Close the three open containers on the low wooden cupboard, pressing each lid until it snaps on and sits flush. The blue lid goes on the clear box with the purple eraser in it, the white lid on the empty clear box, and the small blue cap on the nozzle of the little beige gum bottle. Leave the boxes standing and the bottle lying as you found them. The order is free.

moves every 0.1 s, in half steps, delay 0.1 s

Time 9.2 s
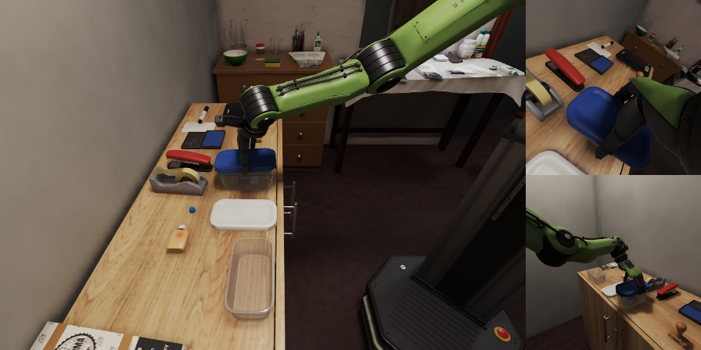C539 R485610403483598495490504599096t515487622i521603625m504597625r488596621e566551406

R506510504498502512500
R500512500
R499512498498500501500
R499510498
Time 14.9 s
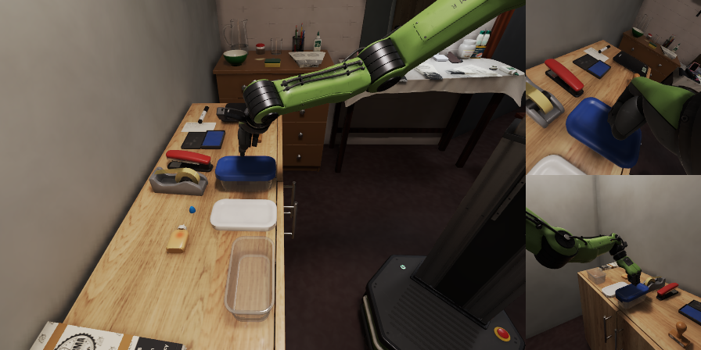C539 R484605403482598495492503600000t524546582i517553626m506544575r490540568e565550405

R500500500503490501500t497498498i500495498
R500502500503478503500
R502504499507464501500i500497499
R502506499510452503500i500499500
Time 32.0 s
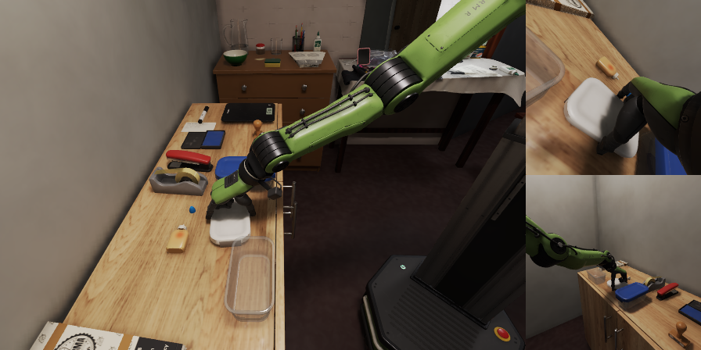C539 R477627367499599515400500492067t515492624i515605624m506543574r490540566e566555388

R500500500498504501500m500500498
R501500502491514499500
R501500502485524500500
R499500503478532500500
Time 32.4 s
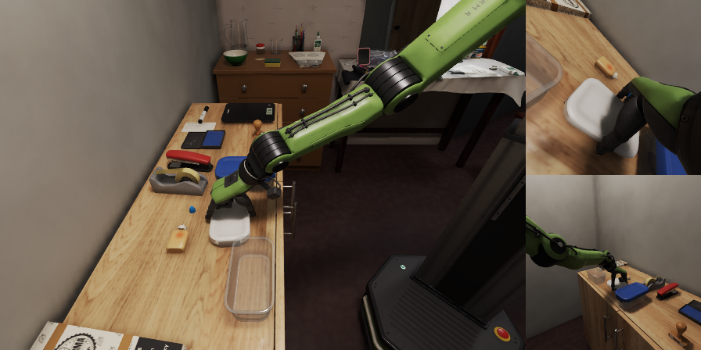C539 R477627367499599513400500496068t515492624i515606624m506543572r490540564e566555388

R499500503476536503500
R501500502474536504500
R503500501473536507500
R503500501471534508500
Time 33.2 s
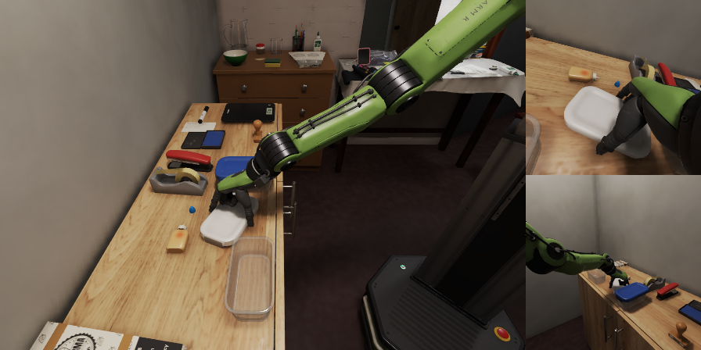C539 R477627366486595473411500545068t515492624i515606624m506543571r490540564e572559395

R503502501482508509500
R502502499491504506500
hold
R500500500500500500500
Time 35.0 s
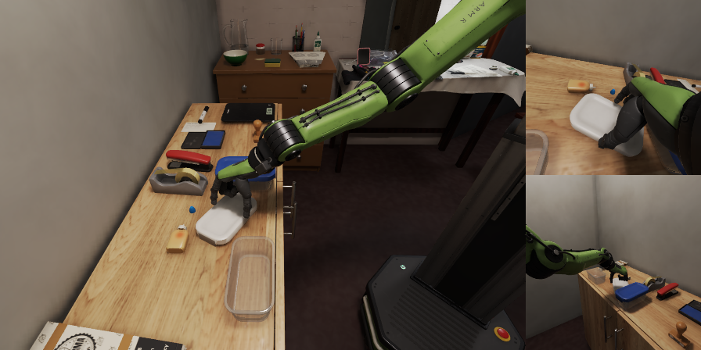C539 R477619365485596475411498546053t515501625i515595626m506543573r490540566e572559398

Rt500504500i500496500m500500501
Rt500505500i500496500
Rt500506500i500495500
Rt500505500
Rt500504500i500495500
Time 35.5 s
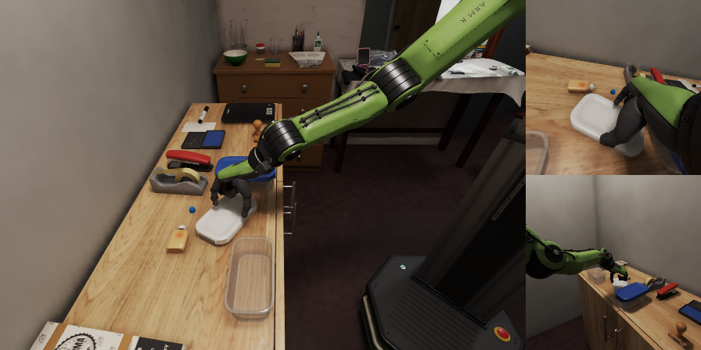C539 R477619365485596475411498546044t515507624i515588625m506543574r490540566e572559398

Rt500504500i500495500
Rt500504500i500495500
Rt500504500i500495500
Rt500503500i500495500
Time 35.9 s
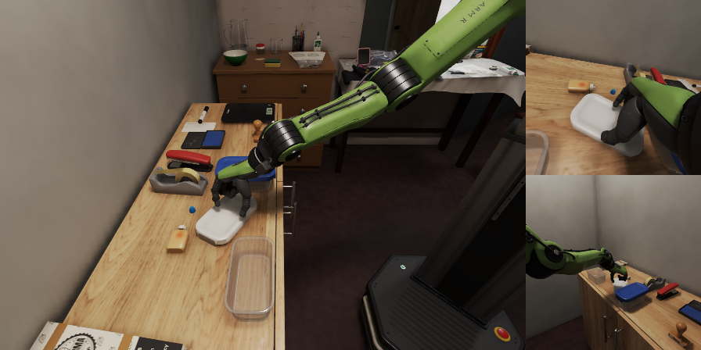C539 R477619365485596475411498546035t515512624i515582625m506543574r490540566e572559398

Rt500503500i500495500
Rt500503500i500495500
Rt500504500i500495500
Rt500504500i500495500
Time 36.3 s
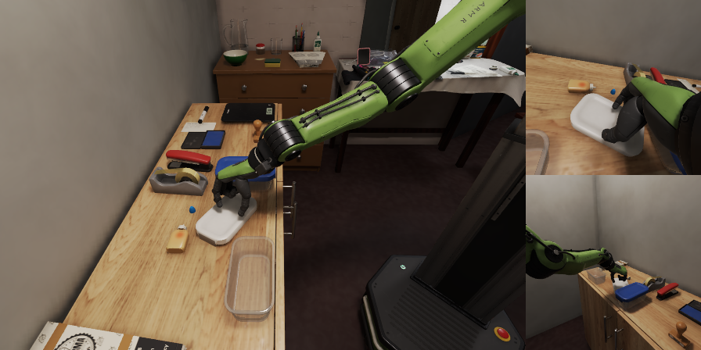C539 R477619365485596475411498546029t515515624i515576625m506543574r490540566e572559398

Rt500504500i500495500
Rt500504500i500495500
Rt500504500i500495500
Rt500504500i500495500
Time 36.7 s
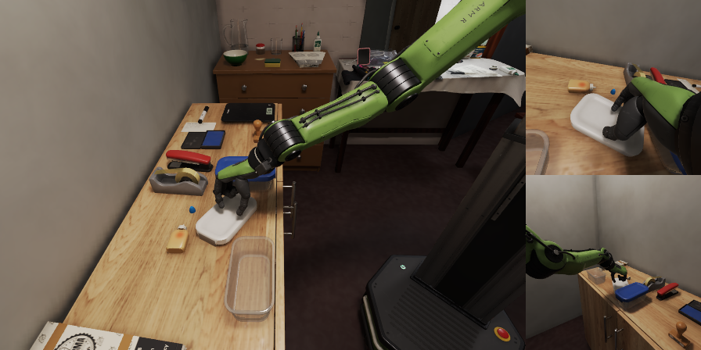C539 R477619365485596475411498546021t515521624i515570625m506543574r490540566e572559398

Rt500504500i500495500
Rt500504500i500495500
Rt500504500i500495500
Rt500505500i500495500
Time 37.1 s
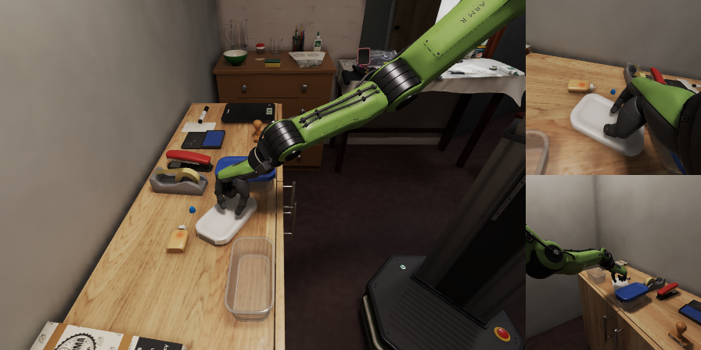C539 R477619365485596475411498546014t515525624i515565626m506543574r490540566e572559398

Rt500505500i501494500
Rt500497500i500508500
Rt500487500i500518500
Rt500478500i499525500
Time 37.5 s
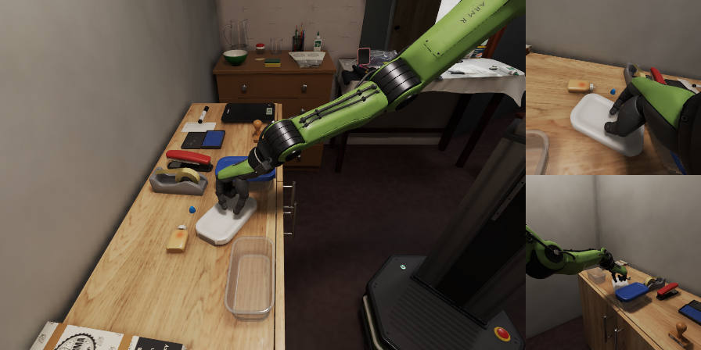C539 R477619365485596475411498546017t515524625i516569626m506543574r490540566e572559398

Rt500477500i499522500
Rt500475500i500525499
Rt500480499i500520498
hold
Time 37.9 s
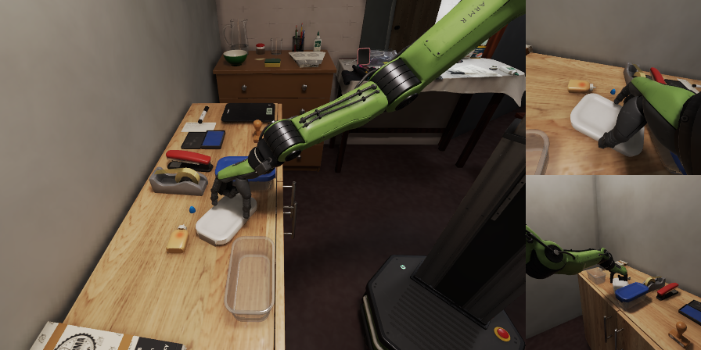C539 R477619365485596475411498546059t515496625i515598626m506543574r490540566e572559398

Rt500494498i500504498
Rt500497499
hold
hold
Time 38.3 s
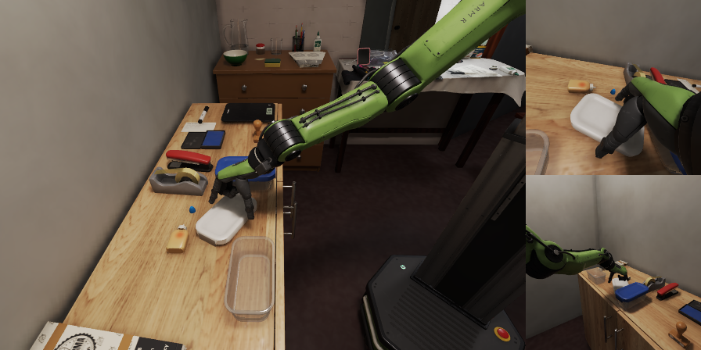C539 R477619365485596475411498546070t515488623i515601625m506543574r490540566e572559398

hold
R490504508503504497500
R482510514504506494500
R486522508500502496500
R496534502
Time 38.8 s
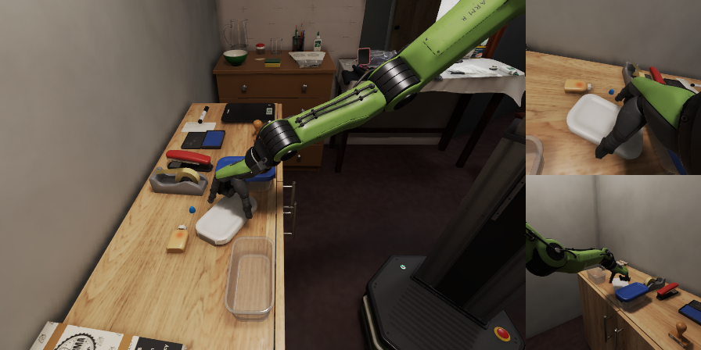C539 R475620367487596477412500548070t515488623i515601625m506543574r490540566e569557395

R500536500497498499500
R501530502
R500516500
R500508500500500500500i500505499
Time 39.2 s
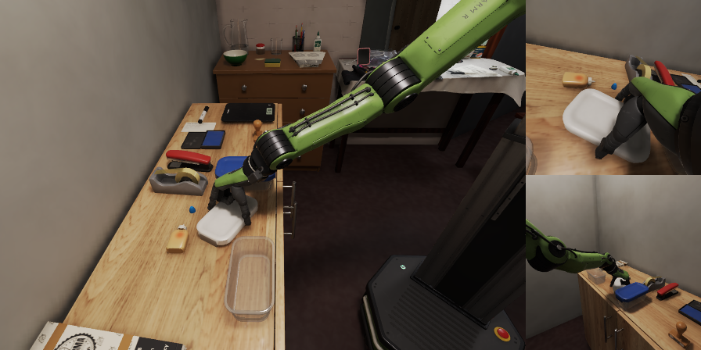C539 R474627367488596475412501547072t515486622i515602625m506543574r490540566e568556392

Rt500502501
Ri501504499
Rt500502501i500501500
hold
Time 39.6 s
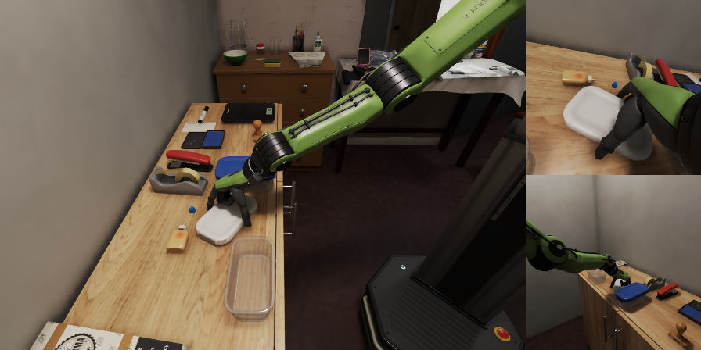C539 R474628367488596475412501547073t515487623i515607623m506543574r490540566e568556391

Ri500492502
Rt500505501i500494502r500500499
Rt500510503i500493503m500500497r500500498
Rt500513504i500496501r500500497
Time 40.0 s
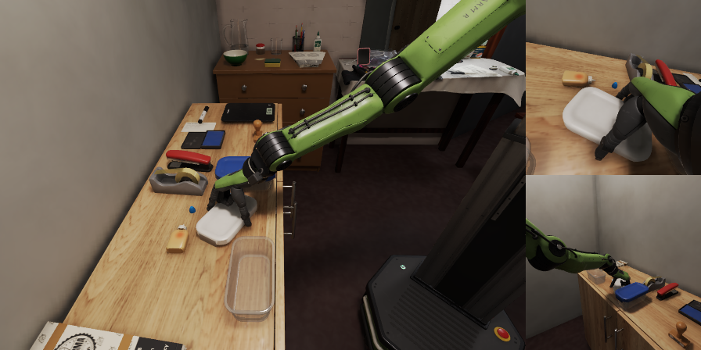C539 R474628367488596475412501547073t515485622i515603625m506543574r490540566e568556391

Rm500500497r500500497
Rt500508502i500495502m500500497r500500497
hold
Rt499507502i500492503m500500497r500501498
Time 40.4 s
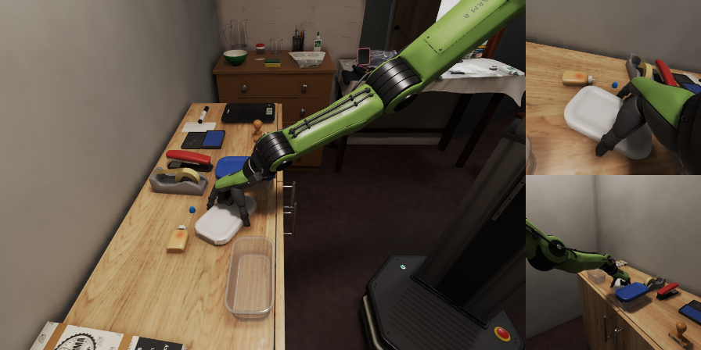C539 R475628367488596475412501547069t516491624i515606624m506544570r490540562e568556391

R500496500
R500486500
R500472500503502501500t500508502i500495501m500500499r500501499
R500460500
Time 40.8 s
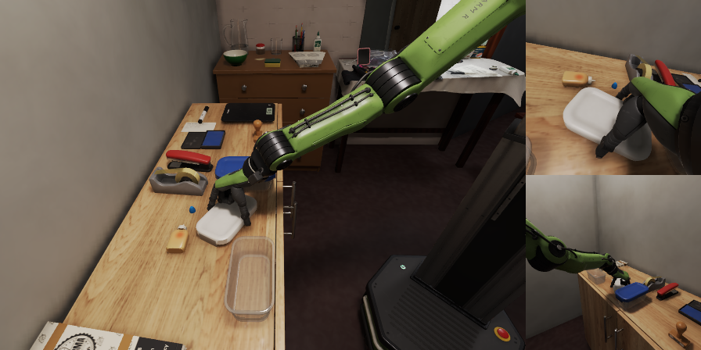C539 R475626367488596475412501547070t515488623i515603625m506544568r490541561e569557393

R502458499503502503500
R502474499
Rt501511503
R499502498500500500500t501513503i500495501r500500499
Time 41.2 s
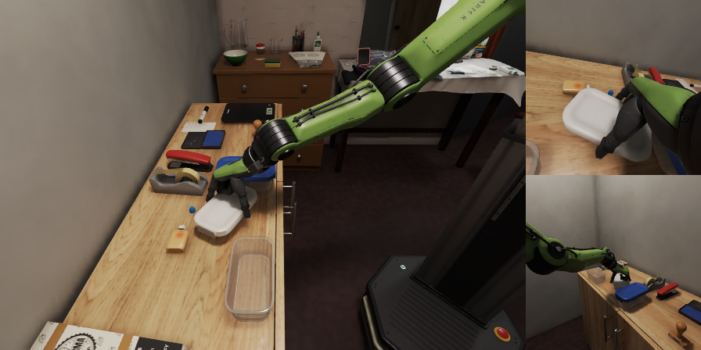C539 R475619367486596477412499548070t515488623i516603625m506544567r490542560e570557396

Rt501514504i500494502m500501499
R500494496t500518504i499489503m500501498r500500498
R504474483501496502500i500491501m500501497r500501498
R508454467503492503500t500506500i500492501r500501498
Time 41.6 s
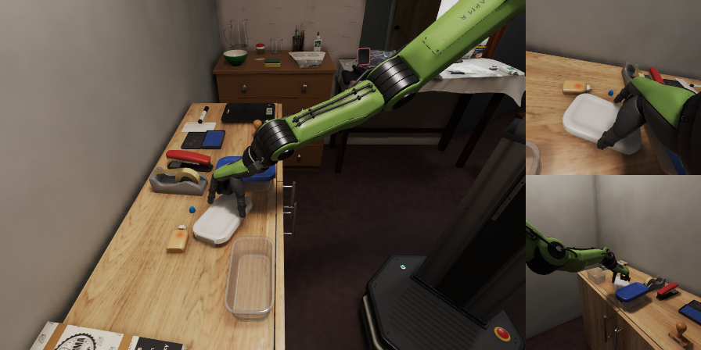C539 R475618366486596477412499548051t515503627i515593627m506545566r490542558e570557396

R517440441503486501500t500493498i500505498m500499509r500498508
R525440419503478501500i500507497
R533454400502472499500t500494498i500505498
R533474400501472497500i500498499
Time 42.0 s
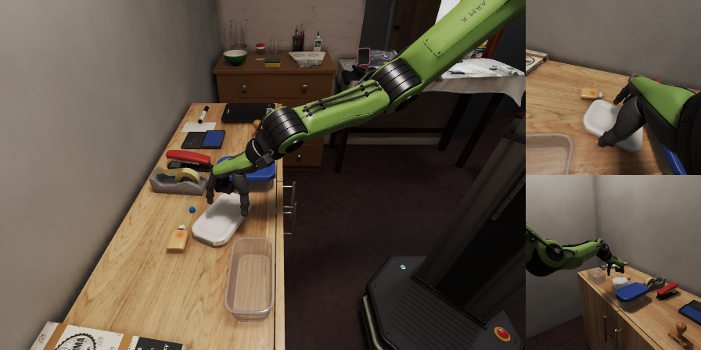C539 R479606353487597477407496536054t515499625i515594626m506543573r490540565e572559393

R522490437499482498500t500502499i500495500
Rt500503500i500494500
Rt500504500i500494500
R501500502500500500500t500505500i500494500
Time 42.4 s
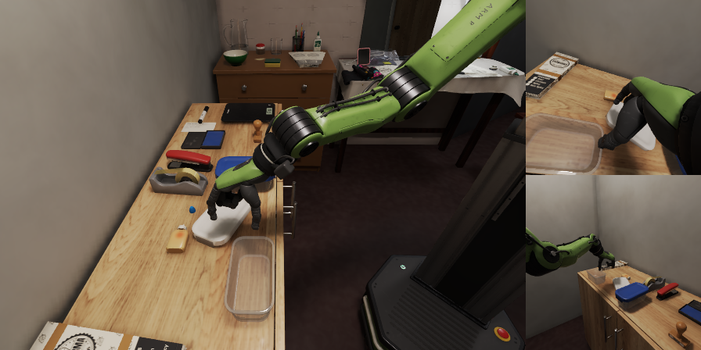C539 R483604342491597477404497526051t515501624i515589625m506544574r490540566e573560389

Ri500494500
Rt500504500i500494500
Rt500505500i500495500
Ri500495500
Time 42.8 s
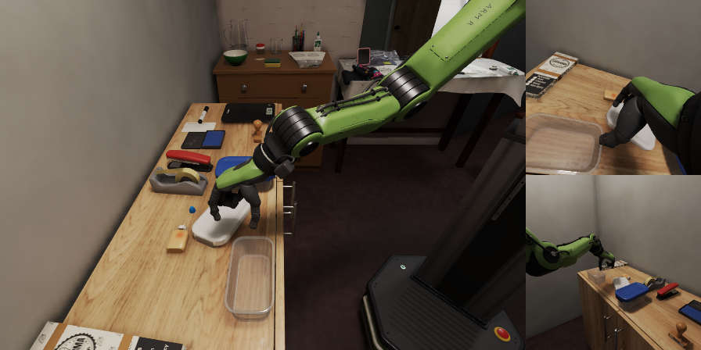C539 R483604342491597477404497526042t516506624i515582625m506544574r490540566e573560389

Rt500504500i500495500
Rt500504500i500495500
Rt500504500i500495500
Rt500504500i500495500
